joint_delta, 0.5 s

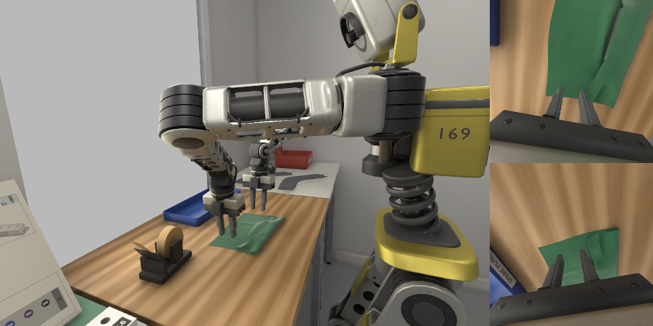R joints 86 36 -112 101 -95 60 -26, 421 -125 42, 0 12 -99, -100 -2 0, 30. L joints 90 29 -117 98 -92 57 -20, 423 90 42, 0 -12 -99, -100 -2 0, 28. Torso joints 437. Base. Camera 65 653 386, 45 -87 -20, -89 -46 -3

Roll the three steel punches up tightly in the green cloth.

R490452531363563523397500 L488468529384557524402500 B500500500
